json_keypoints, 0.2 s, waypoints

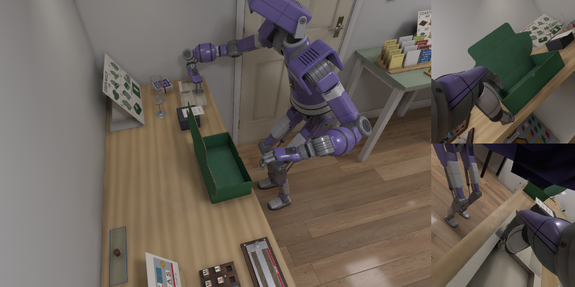R 457 -399 825, 0 -1 -100, -14 99 -1, 0, tips 16 42 124, 19 53 125, 4 50 125, -12 47 121. L 336 411 944, 39 -13 -91, -86 28 -42, 65, tips 15 -7 124, 21 -87 125, 4 -87 126, -13 -88 122. Base. Camera 745 1053 1820, -18 -68 -71, -96 28 -2
{"right": {"points": [457.1, -398.2, 944.8, 458.6, -409.0, 824.9, 455.8, -389.2, 824.7], "thumb": [15.7, 41.6, 123.5], "index": [19.2, 53.4, 125.1], "middle": [3.8, 50.4, 125.0], "ring": [-12.1, 47.1, 121.0]}, "left": {"points": [288.9, 426.9, 1052.7, 299.6, 423.2, 925.9, 372.9, 399.3, 961.2], "thumb": [14.7, -7.2, 124.5], "index": [20.6, -87.0, 125.1], "middle": [3.5, -87.1, 125.6], "ring": [-12.7, -87.6, 121.6]}, "base": [0.0, 0.0, 0.000]}

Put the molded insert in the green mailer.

{"right": {"points": [460.0, -396.9, 964.8, 460.6, -403.5, 844.5, 457.8, -383.7, 845.1], "thumb": [19.4, 73.3, 106.0], "index": [19.2, 32.4, 114.1], "middle": [4.9, 40.5, 119.9], "ring": [-11.5, 44.1, 119.6]}, "left": {"points": [288.8, 426.9, 1052.7, 299.6, 423.2, 926.0, 372.8, 399.3, 961.2], "thumb": [14.9, -7.5, 124.9], "middle": [3.6, -87.3, 125.6], "ring": [-12.2, -87.7, 121.7]}, "base": [0.0, 0.1, 0.000]}
